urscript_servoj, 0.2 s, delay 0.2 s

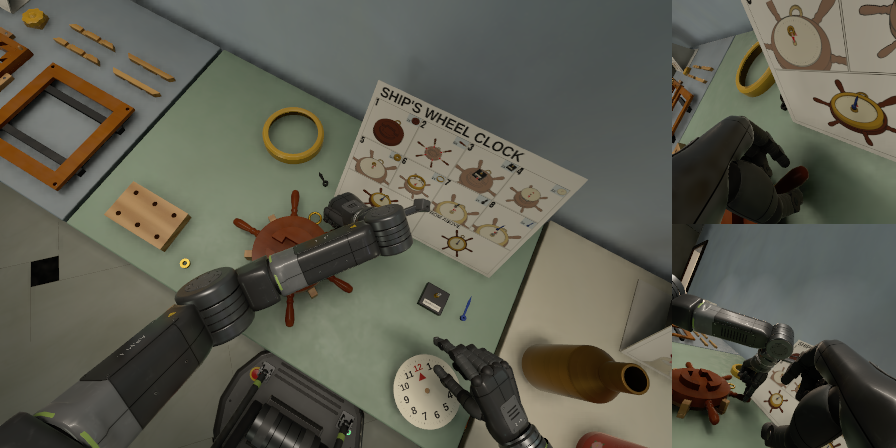R joints 40 73 -77 121 33 16 39, 361 -128 197, 24 70 -68, 53 49 69, 30, tips 15 15 124, 15 78 126, 6 44 74, -10 40 66, -22 39 60. L joints 45 3 -46 64 -2 -105 88, 534 135 45, -14 2 -99, -51 -86 5, 15, tips 15 -25 124, 16 -68 126, 6 -43 73, -9 -40 65, -21 -38 59. Torso joints 377. Base. Camera 285 68 788, 30 11 -95, 49 -87 6
servoj([0.7041, 1.2740, -1.3382, 2.1122, 0.5694, 0.2766, 0.6810]) # right
rq_move(174) # right
set_thumb([0.015, 0.015, 0.124]) # right
set_index([0.015, 0.078, 0.126]) # right
set_middle([0.006, 0.044, 0.074]) # right
set_ring([-0.010, 0.040, 0.066]) # right
set_little([-0.022, 0.039, 0.060]) # right
servoj([0.7779, 0.0579, -0.7944, 1.1087, -0.0335, -1.8289, 1.5440]) # left
rq_move(214) # left
set_thumb([0.015, -0.025, 0.124]) # left
set_index([0.016, -0.068, 0.126]) # left
set_middle([0.006, -0.043, 0.073]) # left
set_ring([-0.009, -0.040, 0.065]) # left
set_little([-0.021, -0.038, 0.059]) # left
set_torso([0.377])
set_base([0.000, 0.000, 0.0000])

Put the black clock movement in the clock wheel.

servoj([0.5337, 1.1325, -0.9908, 2.1422, 0.6326, -0.1885, 0.4602]) # right
rq_move(118) # right
set_thumb([0.015, 0.001, 0.124]) # right
set_index([0.015, 0.091, 0.126]) # right
set_middle([0.006, 0.043, 0.074]) # right
set_little([-0.021, 0.039, 0.060]) # right
servoj([0.7407, 0.1731, -0.7968, 1.3835, -0.0462, -1.8678, 1.4831]) # left
rq_move(215) # left
set_middle([0.006, -0.043, 0.074]) # left
set_ring([-0.009, -0.040, 0.066]) # left
set_little([-0.021, -0.039, 0.060]) # left
